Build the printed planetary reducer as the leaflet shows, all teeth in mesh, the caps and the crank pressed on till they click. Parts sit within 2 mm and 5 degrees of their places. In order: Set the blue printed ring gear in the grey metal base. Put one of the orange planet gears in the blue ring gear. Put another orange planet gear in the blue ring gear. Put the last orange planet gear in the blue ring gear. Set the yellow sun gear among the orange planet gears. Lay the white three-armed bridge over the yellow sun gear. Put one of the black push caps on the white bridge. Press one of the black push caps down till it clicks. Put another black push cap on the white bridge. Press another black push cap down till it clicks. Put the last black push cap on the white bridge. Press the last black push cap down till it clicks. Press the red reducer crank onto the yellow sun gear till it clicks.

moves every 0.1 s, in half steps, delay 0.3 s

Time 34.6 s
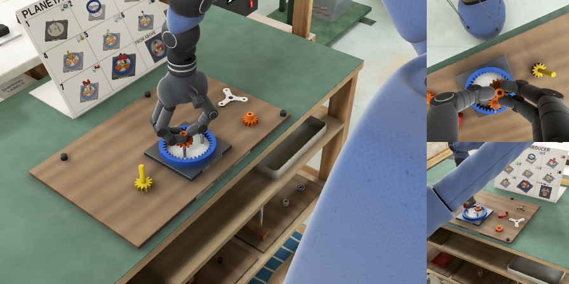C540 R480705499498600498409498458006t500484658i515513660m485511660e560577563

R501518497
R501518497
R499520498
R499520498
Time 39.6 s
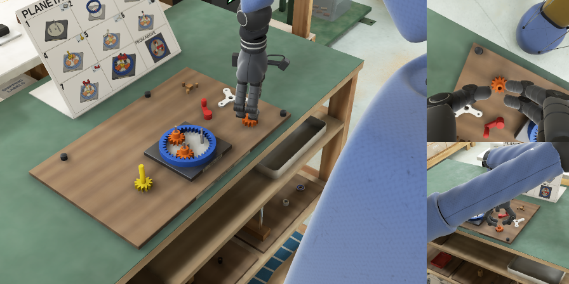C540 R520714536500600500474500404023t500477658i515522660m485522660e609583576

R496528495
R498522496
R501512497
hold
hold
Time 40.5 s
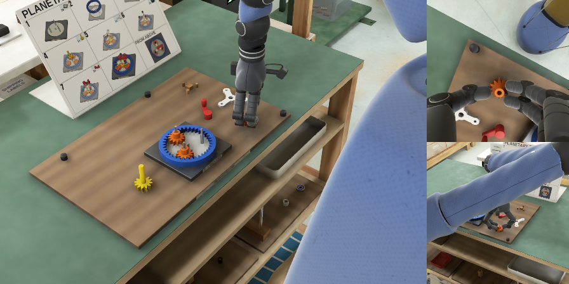C540 R519720536501600500474500404023t500477658i515522660m485522660e606587578

Ri500495500m500495500
Rt500503500i500495500m500495500
Rt500499500i500499500m500494500
Rt500500499i500499499m500499499
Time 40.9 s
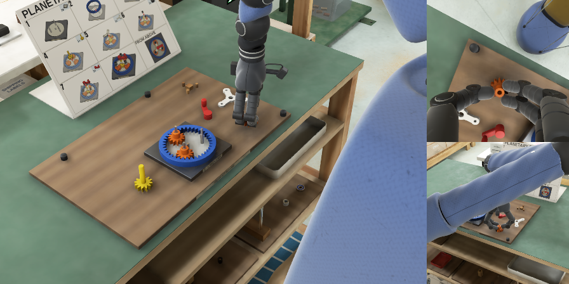C540 R519720536500600500474500404011t500483659i515517660m485516660e606587578

Rt500502498i500498499m500499499
Ri500499499m500501499
Ri500498499m500499499
hold
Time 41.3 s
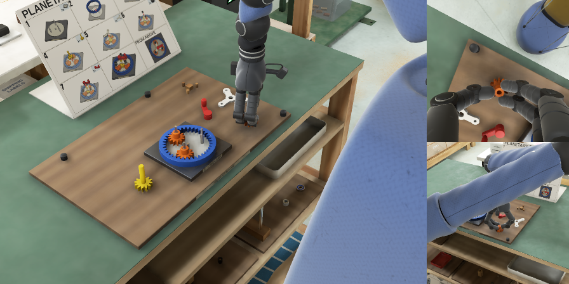C540 R519720536500600500474500404007t500483659i515514660m485511661e606587578

hold
R498488496e506494498
R495476493500498500500e504486494
R484456483500494500500e494476490
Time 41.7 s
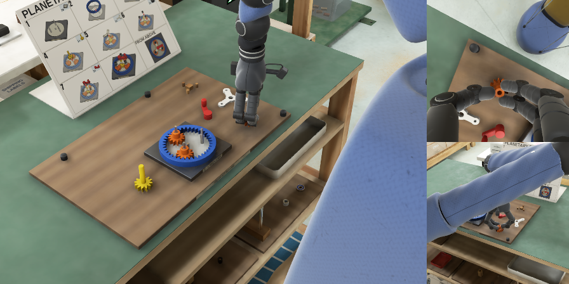C540 R519720536500600500474500404007t500484658i515514660m485512660e606587578

R471440473500492500500e483464485
R453430459500488500500e460454477
R439430447499484498500e442452474
R427438439499480498500e423458471
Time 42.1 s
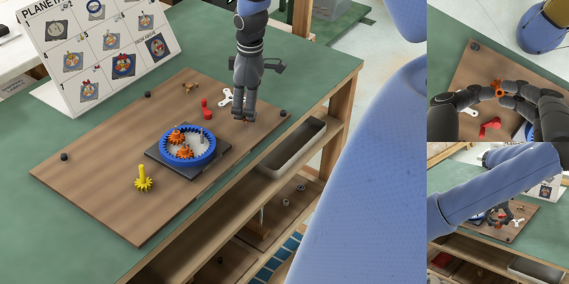C540 R517714534500600500476500403006t500484658i515514660m485512660e606584576

R423454434499478498500t500502499e414466471
R426476435500480500500i500497499e413480473
R435496442500482500500e420494479
R449510456500486500500e434506486
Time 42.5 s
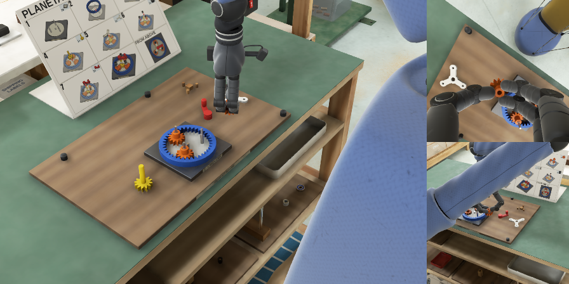C540 R504701524501600500488500401006t500484658i515514660m485512660e594573570

R463518468498488501500e449512491
R479518481e471514499
R491512489e486514504
R500506494e498512505
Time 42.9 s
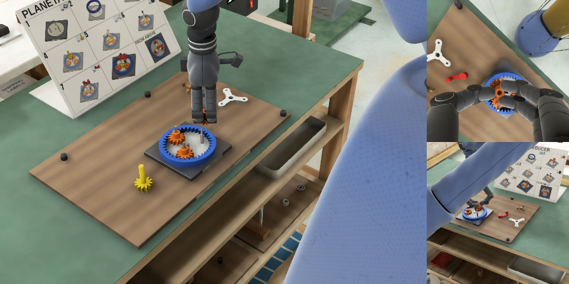C540 R491701513502600501500501400006t500484658i515513660m485512660e575570565

Re502508504
hold
hold
hold
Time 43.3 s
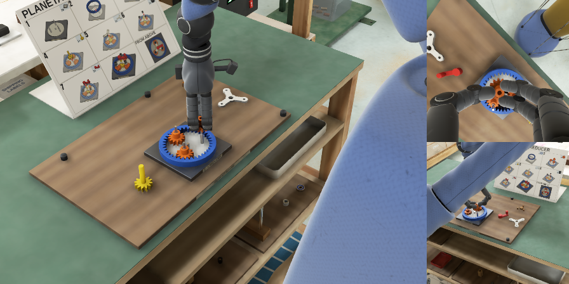C540 R489704511502600500502500400006t500484658i515513660m485512660e571571564

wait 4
R499498498499504498500
R501500497499508498500
R500504496
R500506496
R499510498
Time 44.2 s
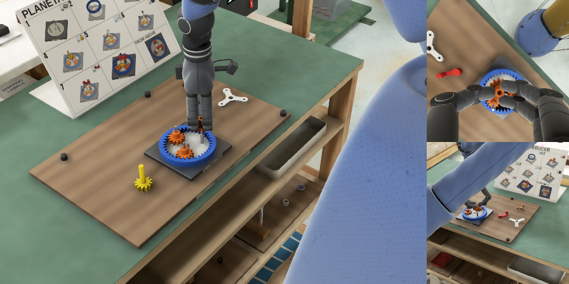C540 R489704511502600500501500400006t500484658i515513660m485512660e571571564

R499514498
R501518497
R501520497
R501520497
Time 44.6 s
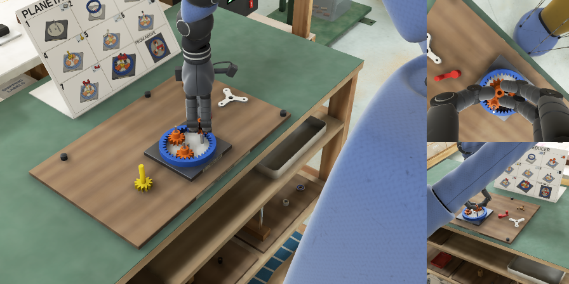C540 R489705511502600499499499400006t500484658i515513660m485512660e570573565

R500518496
R500518496
R501518497
R501518497
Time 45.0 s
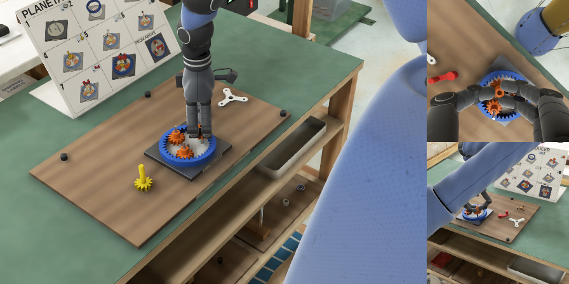C540 R489710511502600499499499400006t500484658i515513660m485512660e568576566

R499516498
R499510498
hold
hold
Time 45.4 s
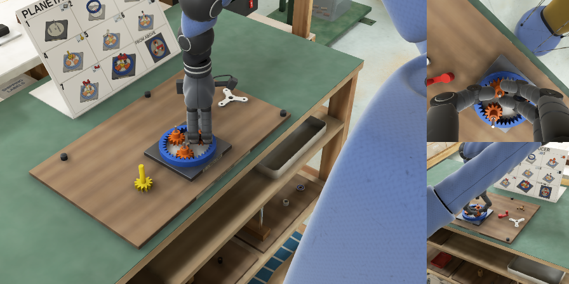C540 R489714511502600499499499400006t500484658i515513660m485512660e567579567

Rt500501500i500498499
Ri500499500
Rt500499500i500501500m500501500
Rt500498500i500502500m500502500
Rt500496500i500504500m500504500
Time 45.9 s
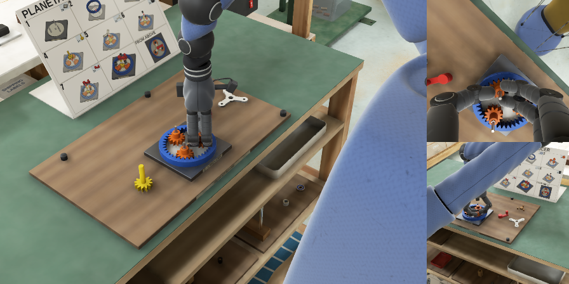C540 R489716511502600499499499400006t500484659i515513660m485512660e566580567

Rt500496500i500504500m500504500
Rt500498500m500504500
Ri500503500m500503500
hold
Ri500501500
Rm500501500
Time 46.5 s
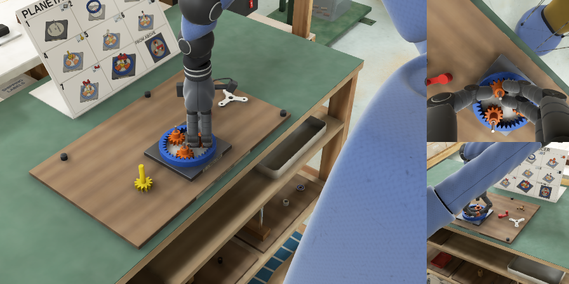C540 R489716511502600499499499400015t500480659i515518660m485517660e566580567

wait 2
R500488496t500498500i500501500m500502500
R500476496e509484496
R494456492e508472488
R484442483i500501500e502468484
R470444469e485472478
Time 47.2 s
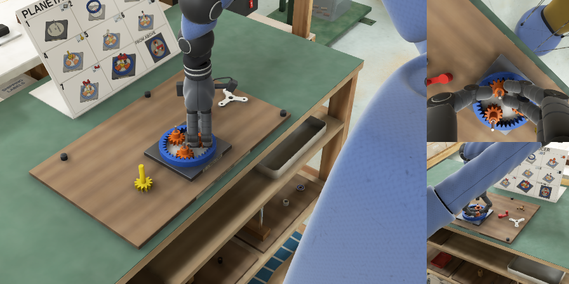C540 R489715511502600499499499400018t500479659i515519660m485520660e567580567

R456456456e461478473
R441476440500500500500e437488468
R427488428e419496462
R422498422501500502500e411504457
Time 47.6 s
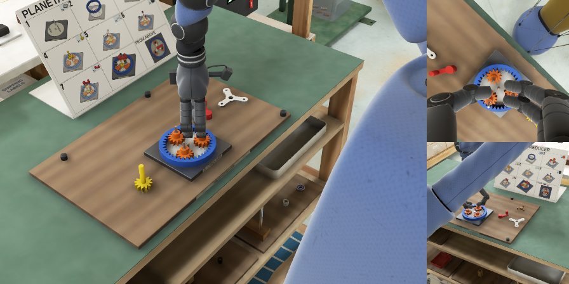C540 R485704507502600499499499400020t500478659i515520660m485521660e566573563

R422500422e410508455
R428504426e417512456
R436508434e427514461
R450512447e444516469
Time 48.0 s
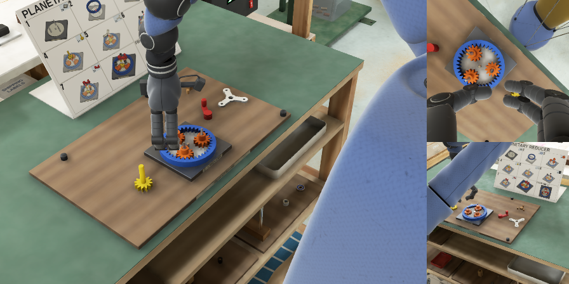C540 R470702493502600500499500400020t500478659i515520660m485521660e550570554

R465514463
R480512478
R491506489
R498500494
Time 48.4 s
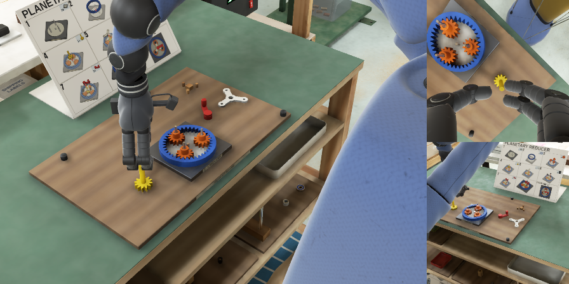C540 R458705480502600500499500400020t500478659i515520660m485521660e534572545

R498498496501500502500
hold
hold
R501498497
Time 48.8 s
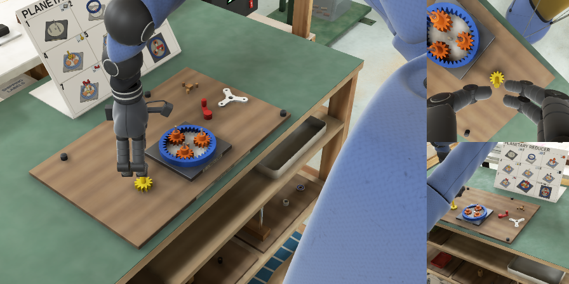C540 R456706478501600500499500400020t500478659i515521660m485521660e530574543

hold
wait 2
R497512499
R496524502t500505500i500495500m500496500
R498530501m500495500
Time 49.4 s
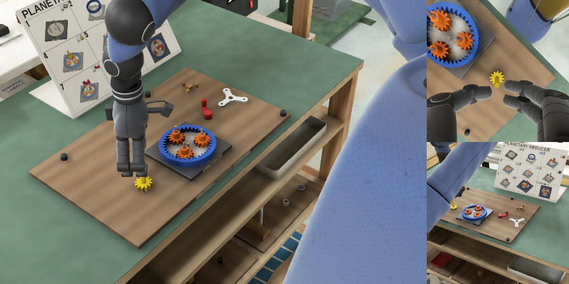C540 R456706478501600500499500400020t500478659i515521660m485521660e530574543

R499526498t500505500i500495500m500495500
R500516496t500504500i500496500m500496500
Rt500499499i500499499m500499499
Rt500501499i500497499m500498499
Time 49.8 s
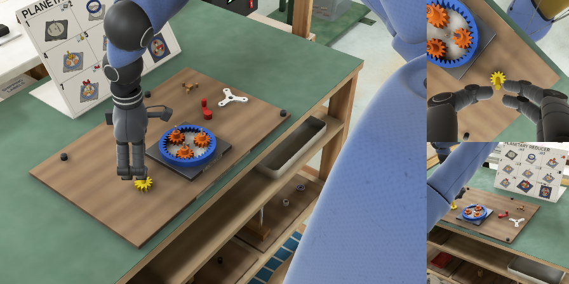C540 R455710479501600500499500400014t500481659i515517660m485518660e529577544

Rt500504500i500495500m500495500
Rt500504501m500496501
Rt500499500i500501500m500496500
Rt500498500m500495500
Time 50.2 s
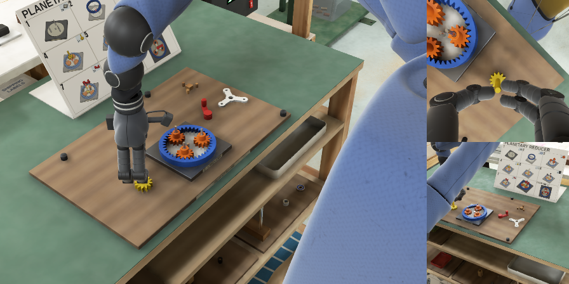C540 R455713479501600500499500400009t500483658i515514660m485515659e528579544

Rt500502499i500497499m500499500
Rt500505498i500495498m500499499
hold
Ri500495498
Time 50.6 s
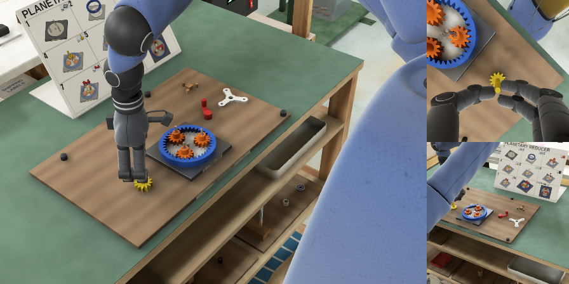C540 R455713479501600500499500400005t500484659i515513660m485509660e528579544

hold
hold
R506484504500502500500
R512464512500504500500e527478508
R524434527500506500500e551458514
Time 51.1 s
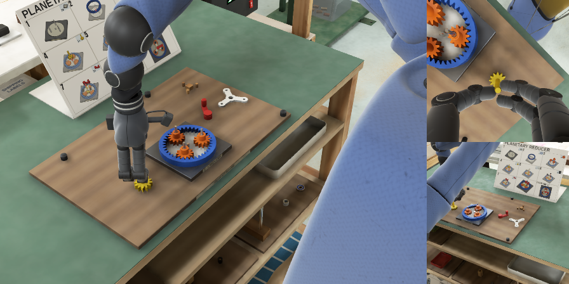C540 R455713479501600500499500400002t500485658i515512660m485508659e528579544

R536414539500508500500e571448520
R548412554500512500500
R556428563499514498500
R561458570499516498500
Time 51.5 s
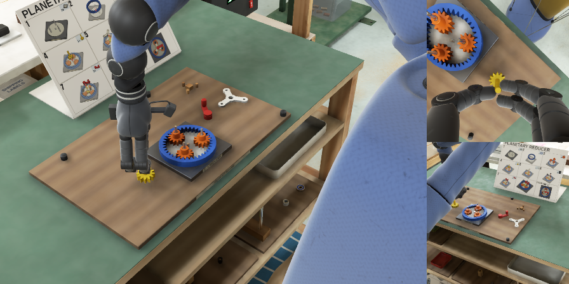C540 R458706482500600500496500400002t500486658i515512661m485508659e534574545

R559484569499514498500e580498541
R551510561500512496500
R541526548501510497500
R528544532501508497500
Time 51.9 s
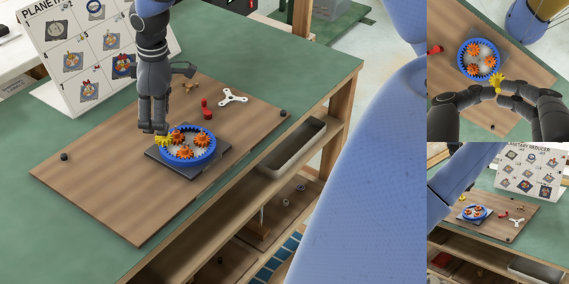C540 R469691495500600499487499401002t500486658i515512661m485508659e553566553

R518552517501506497500
R509546507e495528513
R504530498e494518507
R500512496e498510505
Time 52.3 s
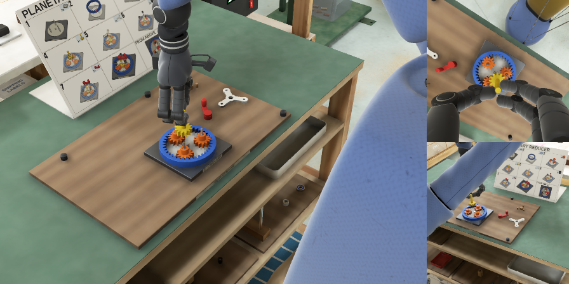C540 R478696506501600499479499402002t500486658i515512661m485508659e563570560

Re500506504
hold
hold
hold
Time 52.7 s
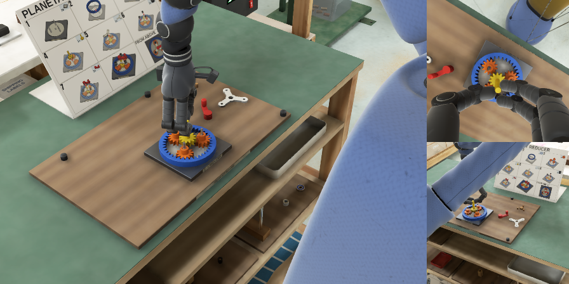C540 R479704507502600499478499402002t500486658i515512661m485508659e561574562

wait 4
R502500499498498501500
R500502500
R500504500
R499504498
R500504496
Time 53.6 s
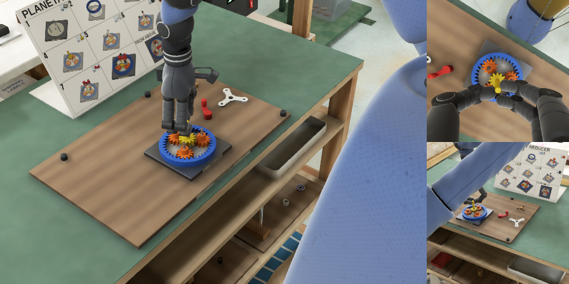C540 R479704507502600499478499402002t500486658i515512661m485508659e562574562

R500504496
R500510496
R499514498
R499512498
